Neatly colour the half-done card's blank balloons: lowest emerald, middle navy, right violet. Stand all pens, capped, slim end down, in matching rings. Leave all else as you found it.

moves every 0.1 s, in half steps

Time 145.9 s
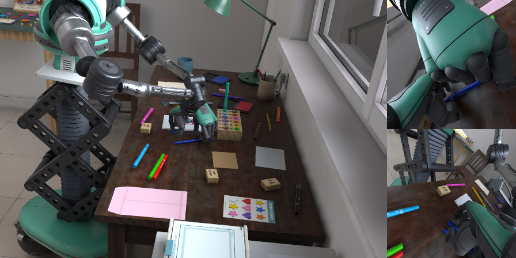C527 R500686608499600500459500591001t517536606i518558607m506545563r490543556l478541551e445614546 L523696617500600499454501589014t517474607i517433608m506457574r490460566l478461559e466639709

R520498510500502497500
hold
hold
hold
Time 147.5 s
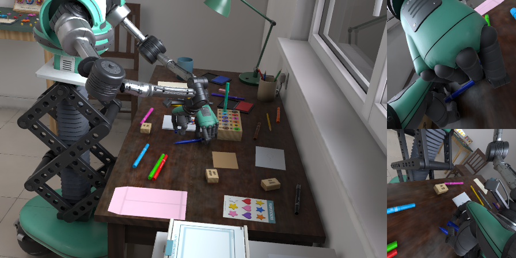C527 R501686609500600500460500591001t517536606i518558607m506545563r490543556l478541551e446615547 L523697617500600500460500592014t517474607i517432608m506457574r490460566l478461559e467638707

L500502500t500497500i500503500
Lt500497499i500503499
Lt501488495i502511495m500500497r500500498l501500498
Lt502480491i504518490r500500497
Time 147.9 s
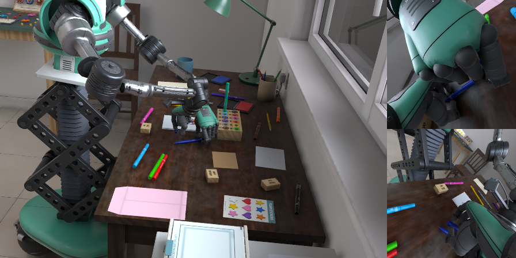C527 R501686609500600500460500591001t517536606i518558607m506545563r490543556l478541551e446615547 L523698617500600500460500592008t517470605i518436607m506457574r490460566l478461559e467638707

Lt503478489i504519488m500500497l501500497
L498500501t502486494i501513494m500500497r500500497
L500502500t501490495i498509496m500500497r500500497l501499498
L500502500t500495497i498506498m500500497l501499498
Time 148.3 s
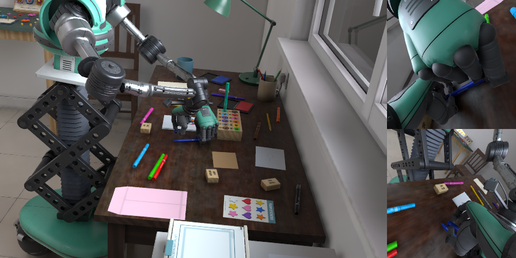C527 R501686609500600500460500591001t517536606i518558607m506545563r490543556l478541551e446615547 L523698617500600500460500592000t518462604i523442605m506457569r490460562l479461556e467638707

L500502500t501500499i496502499m500500497r500500497l500500498
Lt501504502i499498501m500500497l500500498
Lt501504502m500500497r500499497l500500498
Lt500504502i499497501m500499498l500499499
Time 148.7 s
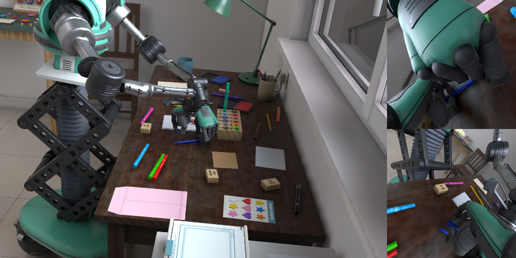C527 R501686609500600500460500591001t517536606i518558607m506545563r490543556l478541551e446615547 L523698617500600500460500592002t518466605i519440606m506457566r490460559l479460553e467638707

Lt500499501i500501501m500499500r500498500l500499500
Rt502508496i502491494 Lt499501500i499498501m500500503r500500502l500500502
Lt500502501i500497502m500500505r500500504l500501503
Lm500501505r500501504l501501504
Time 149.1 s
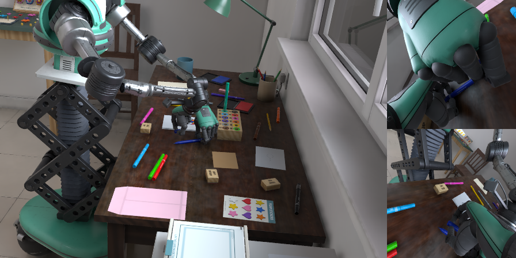C527 R501686609500600500460500591001t518536606i518558607m506545563r490543556l478541551e446615547 L523698617500600500460500592004t518467606i518440606m506456568r490459560l478460554e467638707

Lm500500504r500501503
Li499498501r500500502
Lm500500502r500500502l500500501
L500502500
L500500500t500496499i500503500
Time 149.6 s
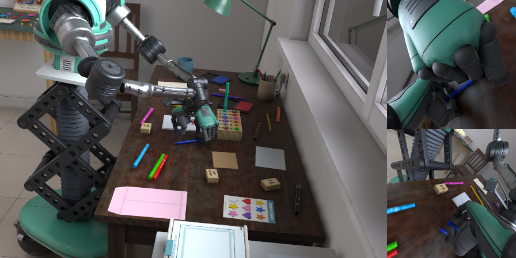C527 R501686609500600500460500591001t518535606i519558607m506545563r490543556l478541551e446615547 L523698617500600500460500592006t518468606i518438607m506457572r490459564l479460558e467638707

Lt501487495i502511496m500500499r500500499
Lt502478488i504520489m500500497r500500497l500500498
Lt503474483i505523484
Lt503477484m500500497r500500497l501499498
